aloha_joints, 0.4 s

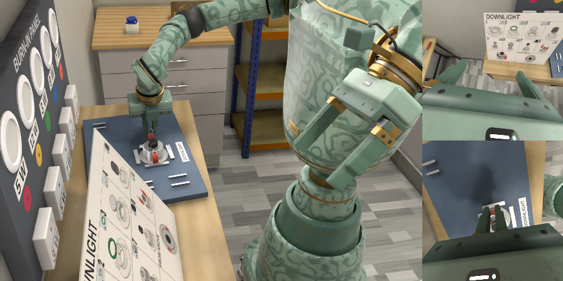R joints 79 22 -85 83 110 -125 17, 514 -146 83, 0 -26 -97, -100 4 -1, 12. L joints 6 77 47 128 126 -126 -124, 390 454 401, 67 7 -74, -17 -95 -25, 110. Torso joints 337. Base. Camera 658 810 722, -26 -77 -58, -95 30 3
[0.109, 1.347, 0.825, 2.242, 2.191, -2.196, -2.170, 1.00, 1.383, 0.378, -1.475, 1.449, 1.927, -2.178, 0.289, 0.11, 0.337, 0.000, 0.000, 0.000]

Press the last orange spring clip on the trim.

[0.110, 1.347, 0.825, 2.242, 2.191, -2.196, -2.170, 1.00, 1.355, 0.365, -1.475, 1.431, 1.887, -2.153, 0.272, 0.07, 0.337, 0.000, 0.000, 0.000]
